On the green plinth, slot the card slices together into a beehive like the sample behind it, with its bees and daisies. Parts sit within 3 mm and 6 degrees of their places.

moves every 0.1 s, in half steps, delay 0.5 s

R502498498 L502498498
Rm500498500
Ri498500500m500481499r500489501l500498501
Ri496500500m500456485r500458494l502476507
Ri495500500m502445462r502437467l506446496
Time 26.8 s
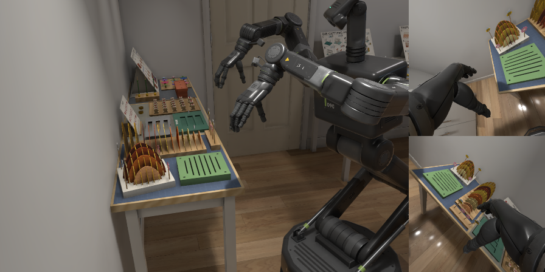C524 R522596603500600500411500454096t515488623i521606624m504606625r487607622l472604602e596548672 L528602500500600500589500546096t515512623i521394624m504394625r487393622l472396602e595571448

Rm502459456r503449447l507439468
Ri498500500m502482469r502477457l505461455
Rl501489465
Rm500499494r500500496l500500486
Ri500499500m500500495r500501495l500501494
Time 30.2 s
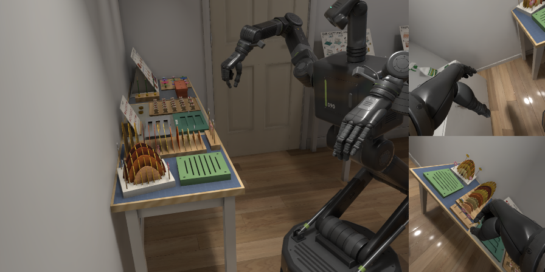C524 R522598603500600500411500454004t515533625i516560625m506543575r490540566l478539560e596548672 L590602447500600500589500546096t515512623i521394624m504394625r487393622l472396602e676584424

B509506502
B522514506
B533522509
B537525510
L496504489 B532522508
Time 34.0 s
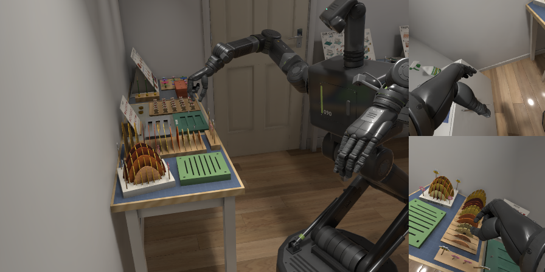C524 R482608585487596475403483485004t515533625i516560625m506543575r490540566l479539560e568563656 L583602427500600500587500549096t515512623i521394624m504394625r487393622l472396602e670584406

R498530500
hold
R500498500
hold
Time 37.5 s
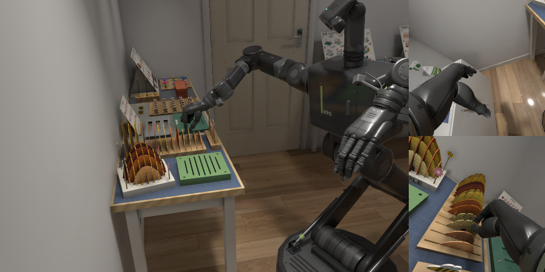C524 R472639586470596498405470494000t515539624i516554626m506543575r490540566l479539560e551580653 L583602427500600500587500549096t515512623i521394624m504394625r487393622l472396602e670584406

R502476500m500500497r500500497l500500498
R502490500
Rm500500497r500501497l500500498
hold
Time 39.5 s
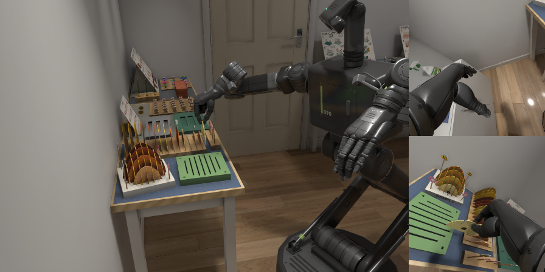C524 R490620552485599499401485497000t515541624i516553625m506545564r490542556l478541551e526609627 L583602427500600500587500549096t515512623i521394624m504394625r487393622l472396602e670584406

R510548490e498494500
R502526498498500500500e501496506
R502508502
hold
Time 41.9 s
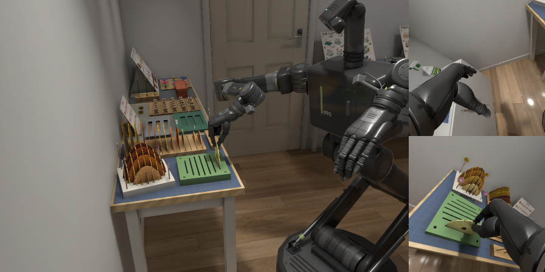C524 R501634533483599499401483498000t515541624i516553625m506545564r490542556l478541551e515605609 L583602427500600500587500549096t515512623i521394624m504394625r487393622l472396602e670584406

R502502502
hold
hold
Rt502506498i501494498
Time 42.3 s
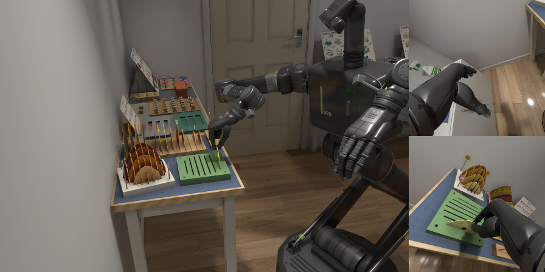C524 R501638532483599499401483498000t515541624i516553625m506545564r490542556l478541551e516606610 L583602427500600500587500549096t515512623i521394624m504394625r487393622l472396602e670584406

R500500502t500499500i500499500
Ri500501500
R502498502t500498500i500501500
R502492502t500498500i500502500
R500482502t500498500i499503500
R500458502t500496500i499505500m500500502r500499504l500499503
R497436506t500496500m500501504e491456503
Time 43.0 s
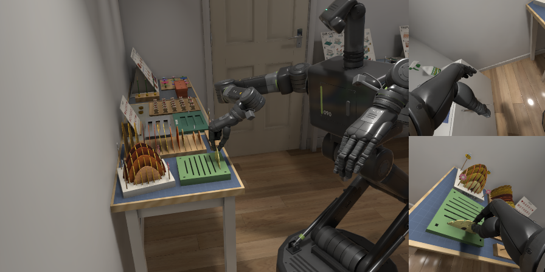C524 R501639533483599499401483498000t515540624i516554626m506545564r490542556l478541551e516607610 L583602427500600500587500549096t515512623i521394624m504394625r487393622l472396602e670584406

R485434526499498504500m500499507r500497504l501498504e503442529
R469446549499498506500i500502500m500500504r500499505l501499505e522452563
R457466574500498510500e541472588
R446480588500498512500m500500502r500501503
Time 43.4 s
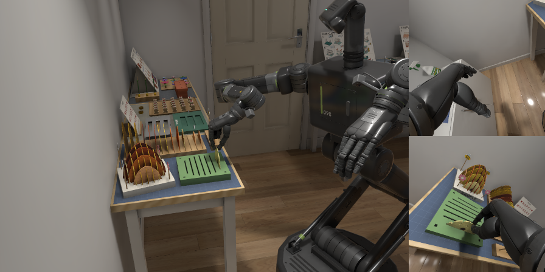C524 R501637533483599499401483498000t515537624i516556625m506545564r490542556l478541551e516606610 L583602427500600500587500549096t515512623i521394624m504394625r487393622l472396602e670584406

R443490596500498512500m500500502r500500502l500500502
R443492594500498512500m500500502
R441492593500498514500m500500502
R441492593500498514500r499500501
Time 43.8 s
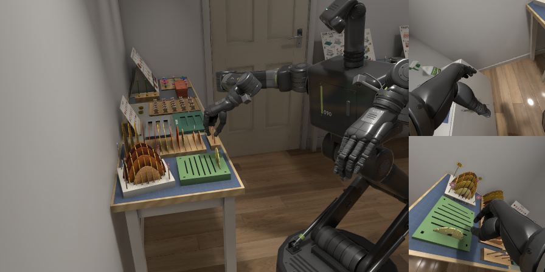C524 R497625539480598498402480497003t515534624i516560625m507544570r491540563l479539557e517597616 L583602427500600500587500549096t515512623i521394624m504394625r487393622l472396602e670584406

R441492593500498514500
R444496590500498514500m500499501
R449512580500500512500
R458530566498500510500
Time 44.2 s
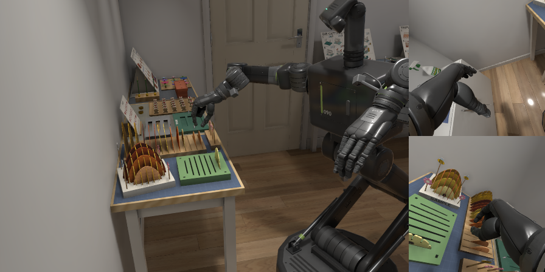C524 R484623558472596498404472495004t515534624i516560625m507545572r491540565l479539559e530593637 L583602427500600500587500549096t515512623i521394624m504394625r487393622l472396602e670584406

R475542538
R489544516
R498528502
R500510500
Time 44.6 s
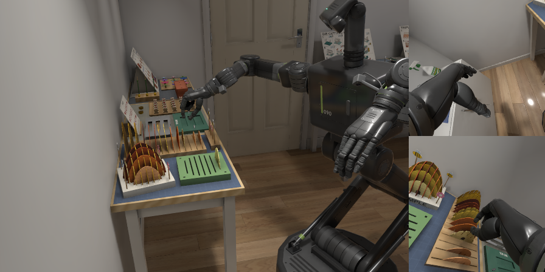C524 R472622578463593498407463494003t515534624i516560625m507544574r490540566l479539560e546588651 L583602427500600500587500549096t515512623i521394624m504394625r487393622l472396602e670584406

hold
hold
hold
R500498498
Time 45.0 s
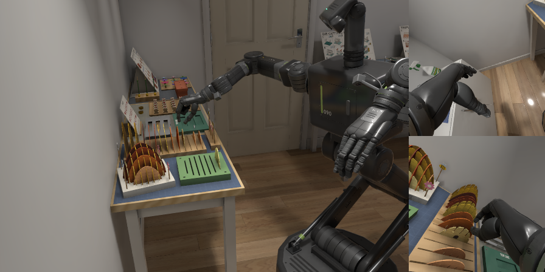C524 R467630585460592497409460494003t515534624i516560625m507543574r490540566l479539560e552586654 L583602427500600500587500549096t515512623i521394624m504394625r487393622l472396602e670584406

R501498496
R499498496
hold
R500498498
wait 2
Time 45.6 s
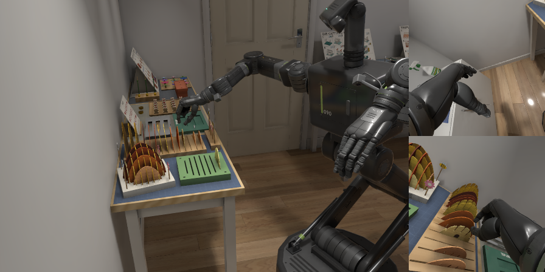C524 R467631585460592497409460494003t515534624i516560625m507543574r490540566l479539560e552586654 L583602427500600500587500549096t515512623i521394624m504394625r487393622l472396602e670584406

R500498500
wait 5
R502498502
hold
hold
hold
R500514500
R500528500502500502500
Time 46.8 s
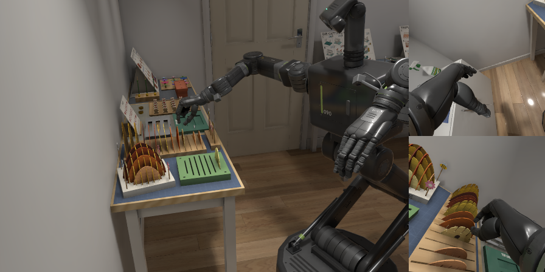C524 R467631584460592497409460494003t515534624i516560625m507543574r490540566l479539560e551587654 L583602427500600500587500549096t515512623i521394624m504394625r487393622l472396602e670584406

R502532500
R502526500500500500500
R500522500
R500520500
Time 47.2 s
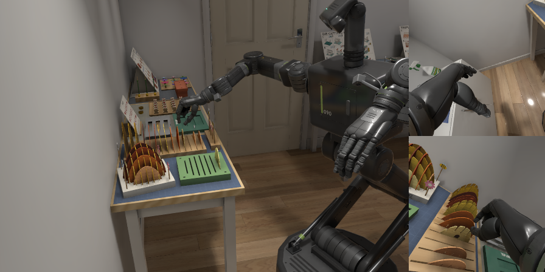C524 R467631585460592497409460494003t515534624i516560625m507543574r490540566l479539560e552586654 L583602427500600500587500549096t515512623i521394624m504394625r487393622l472396602e670584406

R500512500
hold
R500498498
hold
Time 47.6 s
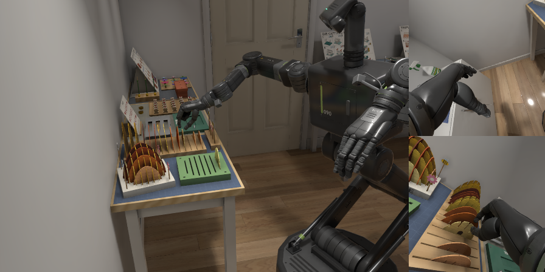C524 R467637585459591497409459494003t515534624i516560625m507543574r490540566l479539560e551587653 L583602427500600500587500549096t515512623i521394624m504394625r487393622l472396602e670584406

hold
hold
Rt500504500i500495500
hold
Rt500504500i500495500
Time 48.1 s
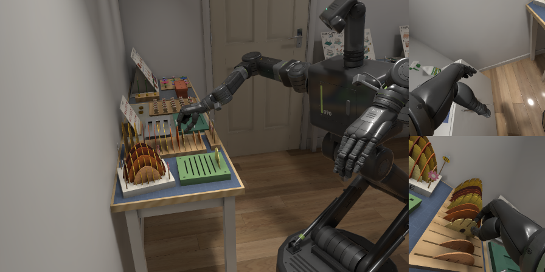C524 R467640585459591497409459494003t515534624i516560625m507543574r490540566l479539560e550587653 L583602427500600500587500549096t515512623i521394624m504394625r487393622l472396602e670584406

Rt501504500i501495500
Rt500504500i500495500
Rt500504500
Rt500503499i501495498
Rt501507497i502491496m500500498r500501498l500501498
Rt502512495i503487495m500500497r500500497l501500497
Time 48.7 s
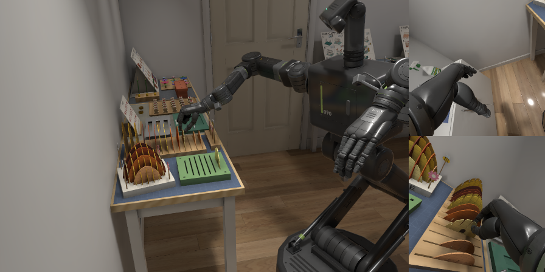C524 R467640585459591497409459494000t515537624i516556626m507543574r490540566l479539560e550587653 L583602427500600500587500549096t515512623i521394624m504394625r487393622l472396602e670584406

Ri502488495m500500497l501500497
R498496500501500496500m500500497r500500497l501501497
R496490499502500486500i501488495m500500497r500500497l501500497
R494486501502500476500m500500497l500500498
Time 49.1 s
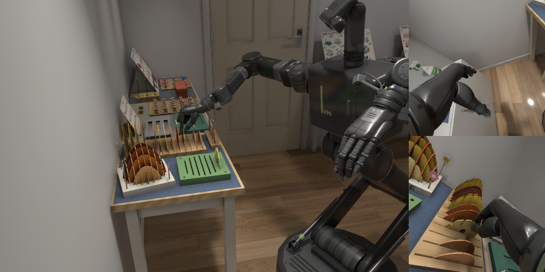C524 R467639585459591497409459494000t515539625i516553626m507543574r490540566l479539560e550587653 L583602427500600500587500549096t515512623i521394624m504394625r487393622l472396602e670584406

R492486499501500470500m500500497r500501497l500500498
R494484499502500468500
R496482499501500470500m500500497r500501497l500501498
R498472500502500478500
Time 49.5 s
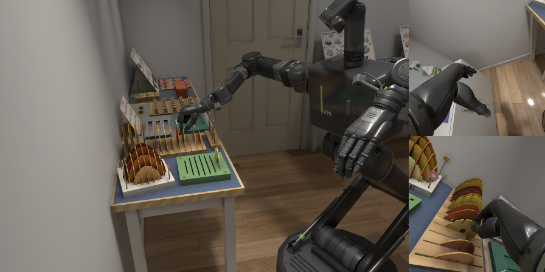C524 R467639585460592498408460494000t515540624i517552625m507544570r490540563l479539556e550587653 L583602427500600500587500549096t515512623i521394624m504394625r487393622l472396602e670584406

R498464498500500488500
R500466498m500501498r500501499l500501498
hold
hold
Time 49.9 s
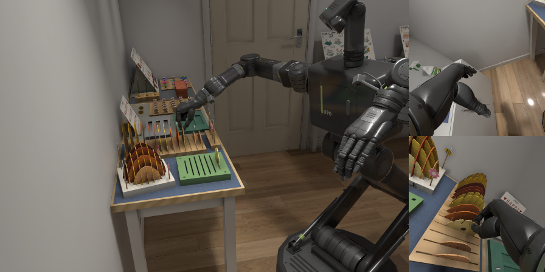C524 R466637585479598499402479494000t515540624i517552625m507544567r490541559l479540554e547589651 L583602427500600500587500549096t515512623i521394624m504394625r487393622l472396602e670584406

Rr500501499
hold
R500488500
R502468498
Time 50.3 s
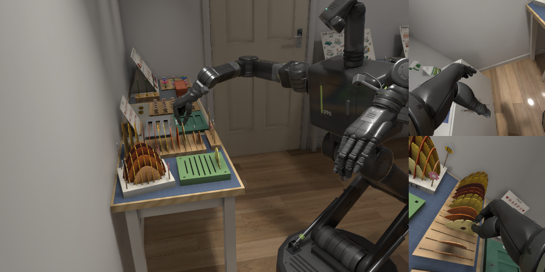C524 R466631585490599499401490494000t515540624i517552625m507544564r490541557l478541552e544589649 L583602427500600500587500549096t515512623i521394624m504394625r487393622l472396602e670584406

R503458484
R505464460502500502500
R505476434502502502500
R507488412502502502500e440514449
R510494398501502504500
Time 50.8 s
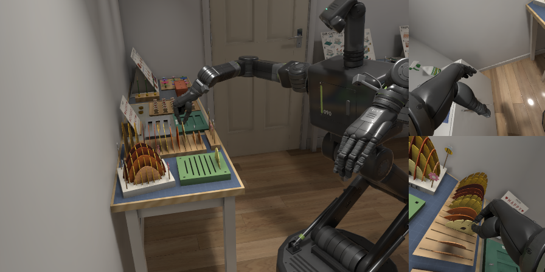C524 R466630585490599499401490494000t515540624i517552625m507545563r490542556l478541551e544589649 L583602427500600500587500549096t515512623i521394624m504394625r487393622l472396602e670584406

R512496395501504504500t503512496r499501500
R512498395501504504500
R510496398
R512498398501502504500e444510413
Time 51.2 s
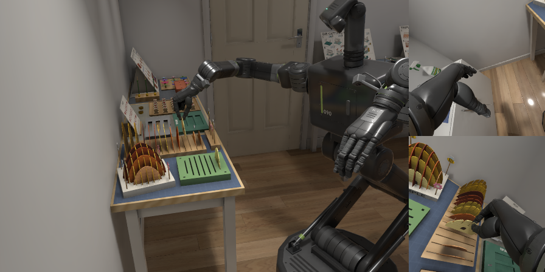C524 R467623578489599500401489494000t515540624i517552625m507545563r490542556l478541551e539591645 L583602427500600500587500549096t515512623i521394624m504394625r487393622l472396602e670584406

R512500398e451506410
R510510406501502504500e460510414
R510526422e474516428
R507542450500502502500e486522455
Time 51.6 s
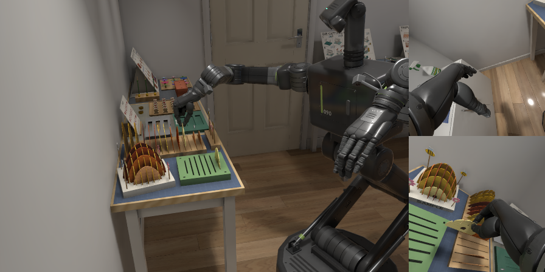C524 R469623556486599501401486497000t516540624i517552625m507545563r490543556l478541551e525595630 L583602427500600500587500549096t515512623i521394624m504394625r487393622l472396602e670584406

R504546476e496522479
R501536494
R502516500
R502502502
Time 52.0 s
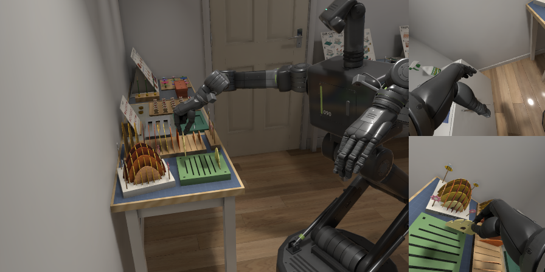C524 R471623535484599502401484498000t516540624i517552625m507545563r489543556l478541551e515597612 L583602427500600500587500549096t515512623i521394624m504394625r487393622l472396602e670584406

hold
hold
hold
hold
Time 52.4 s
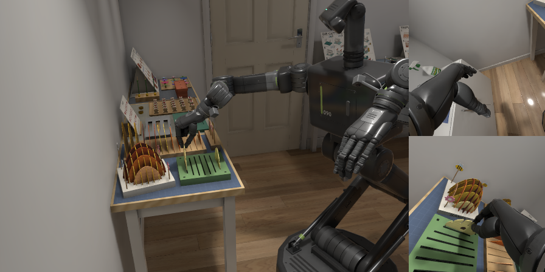C524 R472632528483598502401483499000t516540624i517552625m507545563r489543556l478541551e513601605 L583602427500600500587500549096t515512623i521394624m504394625r487393622l472396602e670584406

hold
R501496504
hold
hold
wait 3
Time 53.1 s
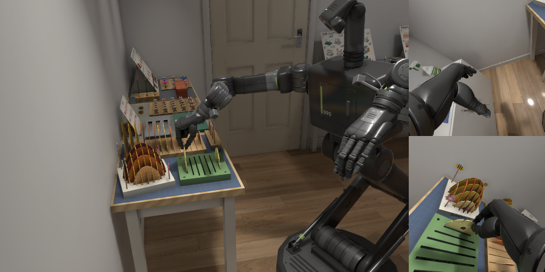C524 R472633528483598502401483499000t516540624i517552625m507545563r489543556l478541551e513601605 L583602427500600500587500549096t515512623i521394624m504394625r487393622l472396602e670584406

hold
R502500500502498500500
R502502500502496500500
R502504500
R502506502i501489496
R502506502
R502508502
R502510502
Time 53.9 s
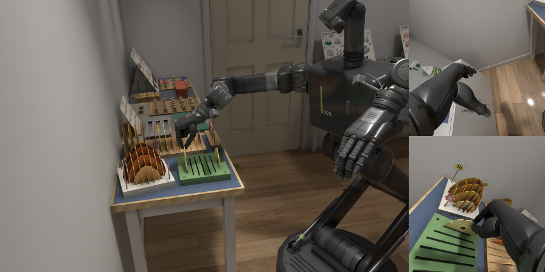C524 R472633528483598502402483498000t516540624i517552625m507545563r489543556l478541551e513601606 L583602427500600500587500549096t515512623i521394624m504394625r487393622l472396602e670584406

R502514502
R502522502
R502528502
R500516502
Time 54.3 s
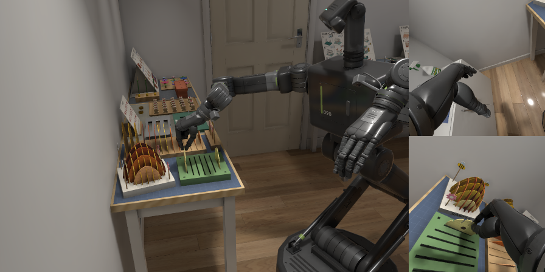C524 R472634528483598503402483497000t515540624i517552625m507545563r489543556l478541551e513602606 L583602427500600500587500549096t515512623i521394624m504394625r487393622l472396602e670584406

hold
hold
hold
R502494502
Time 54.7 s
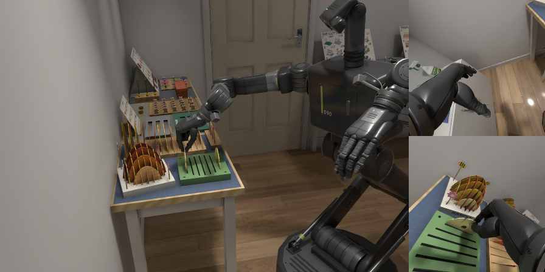C524 R472637528482598503402483497000t516541624i516553626m507545563r489543556l478541551e514603606 L583602427500600500587500549096t515512623i521394624m504394625r487393622l472396602e670584406

R502490502
R500488502500496498500
R499486504501492496500
R501490504501492496500
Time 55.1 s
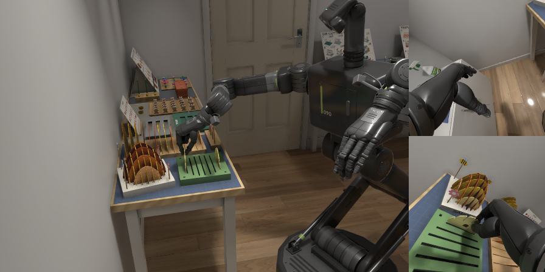C524 R472639528483598503402483497000t516541624i516553626m507545563r489543556l478541551e514604606 L583602427500600500587500549096t515512623i521394624m504394625r487393622l472396602e670584406

hold
R502498500
hold
hold
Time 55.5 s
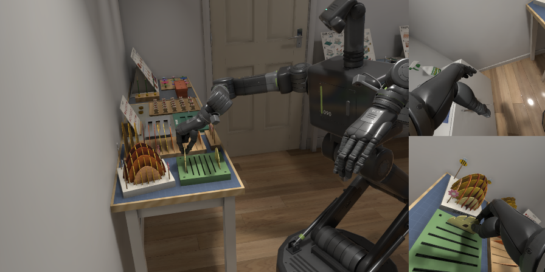C524 R472638528483599503401483496000t516541624i516553626m507545563r489543556l478541551e514603607 L583602427500600500587500549096t515512623i521394624m504394625r487393622l472396602e670584406

hold
hold
hold
R502502502500498502500
R502508502
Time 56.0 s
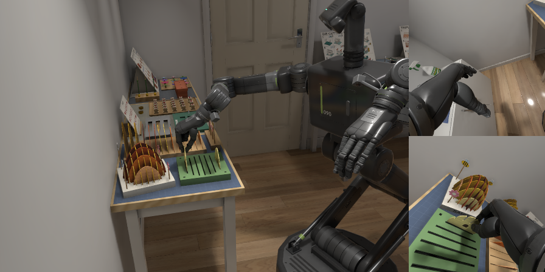C524 R472637528485599503401485492000t516541624i516553626m507545563r489543556l478541551e514602608 L583602427500600500587500549096t515512623i521394624m504394625r487393622l472396602e670584406

R502510502
R500508502
R500510502
R502514502
R502516502
R502516500
R502510500t501511496i502488495
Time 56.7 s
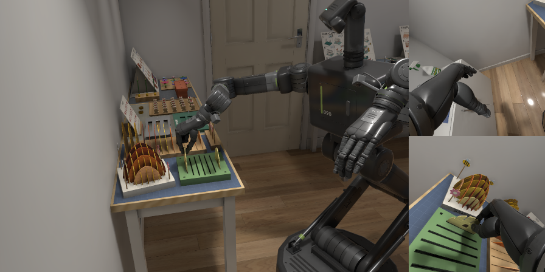C524 R472638528484599502402484491000t516541624i516553626m507545563r489543556l478541551e514603608 L583602427500600500587500549096t515512623i521394624m504394625r487393622l472396602e670584406

hold
hold
R502498502t501508497i502491497
R502500502t500503499i500497499
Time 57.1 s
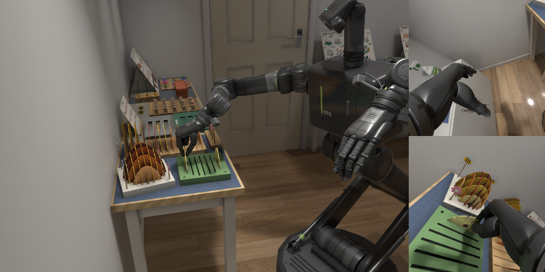C524 R472641528484599502402485491000t516541624i516553626m507545563r489543556l478541551e515604608 L583602427500600500587500549096t515512623i521394624m504394625r487393622l472396602e670584406

Rt500499500i500501500
R500496502
R500490502t500498500i500501500
R502480502t500498500i499502500e498486502
R502454500t500495500i499506500m500500502r500499501l500499501e494474497
R499428504t500495500m500499505r500500503
R496412513t500497500m500499504r500498506l500499504
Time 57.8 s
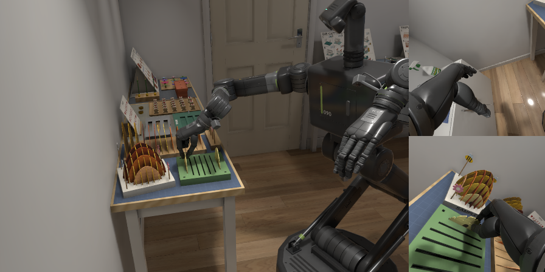C524 R472643528484599502402484491000t516540624i516554626m507545563r489543556l478541551e515605608 L583602427500600500587500549096t515512623i521394624m504394625r487393622l472396602e670584406

R491414531500500502500m500498505r500499503
R477430559499500506500m500498504r501497504l501499506
R467452584497500508500m500499504r500499505
R460468601497500508500t499499501l500501503
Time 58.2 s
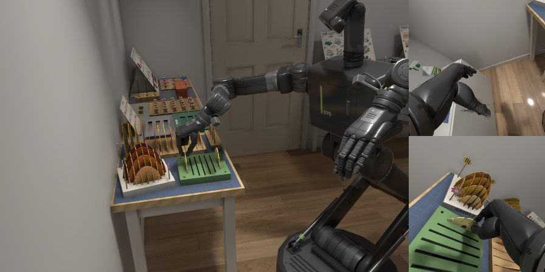C524 R472639528484599502402484491000t516537624i516556626m507545564r489543556l478541551e514603608 L583602427500600500587500549096t515512623i521394624m504394625r487393622l472396602e670584406

R459478605497500508500m500501502r500500502l501500502e546484583
R457482604497502508500r500500501e549484578
R458484602496502510500m499501502l501499501e551486570
R460486603498502510500
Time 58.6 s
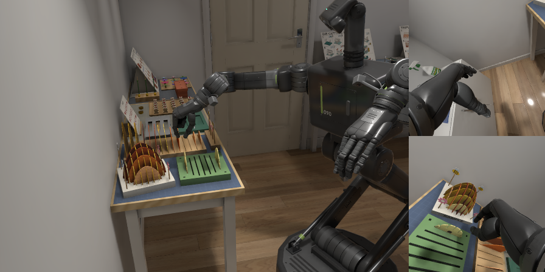C524 R469622534482598502402483491003t516534624i515560626m507542570r490541561l478540555e515596612 L583602427500600500587500549096t515512623i521394624m504394625r487393622l472396602e670584406

R460490601498502510500
R464504589499500508500
R471524570497500506500
R484538544
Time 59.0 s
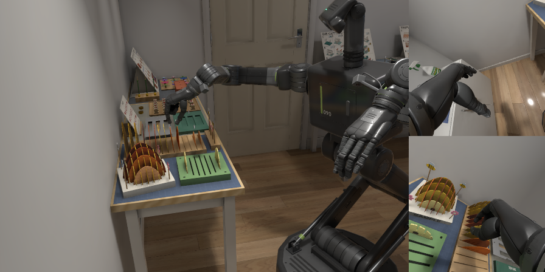C524 R460617555477597500403477492004t515533625i515561626m507543573r490540566l479540559e524593629 L583602427500600500587500549096t515512623i521394624m504394625r487393622l472396602e670584406

R495542519
R499528504
R500510500
hold
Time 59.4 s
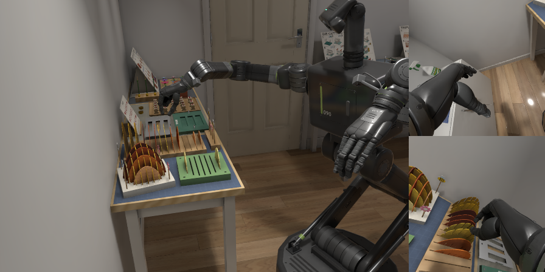C524 R451616576471596499405471493004t515533625i515561626m506543574r490540566l479539559e535592641 L583602427500600500587500549096t515512623i521394624m504394625r487393622l472396602e670584406

hold
hold
hold
R500498498
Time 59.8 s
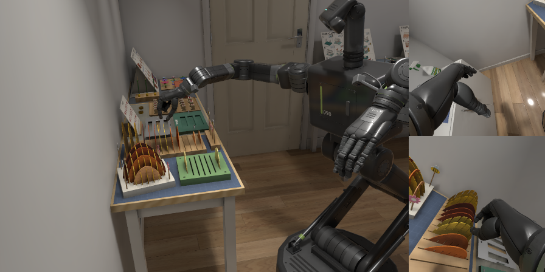C524 R449624582470595498405470494004t515533625i515561626m506543574r490540566l479539559e538592645 L583602427500600500587500549096t515512623i521394624m504394625r487393622l472396602e670584406

R501496496
hold
hold
hold
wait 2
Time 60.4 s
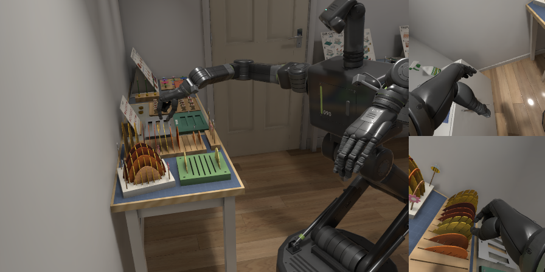C524 R448624582470595498405470494004t515533625i515561626m506543574r490540566l479539559e538592645 L583602427500600500587500549096t515512623i521394624m504394625r487393622l472396602e670584406

hold
R496510497501500494500
R491520494502500488500
R493524495502500490500
R497520495
R500518500
R502516500
R502510500
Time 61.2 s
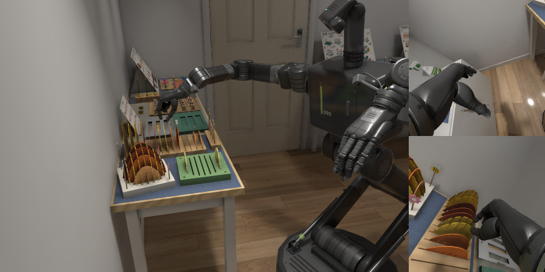C524 R448624581471596498404471494004t515533625i515561626m506543574r490540566l479539559e537592644 L583602427500600500587500549096t515512623i521394624m504394625r487393622l472396602e670584406

hold
hold
hold
Rt501507500i501494500
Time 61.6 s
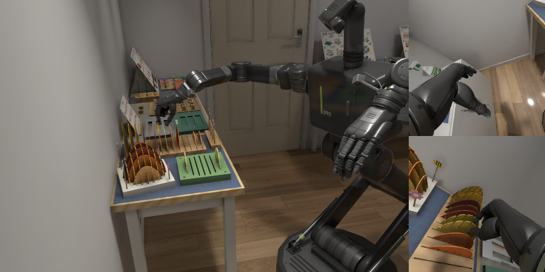C524 R447629580475597499403475493004t515533625i515561626m506543574r490540566l479539559e535593642 L583602427500600500587500549096t515512623i521394624m504394625r487393622l472396602e670584406

hold
Rt500507499i501493499
Ri501495499
R502494500501500496500t500507498i501493498m500500499r500500499l500500499
R504488501500502490500t501511496i502489496m500500497r500500497l500500497
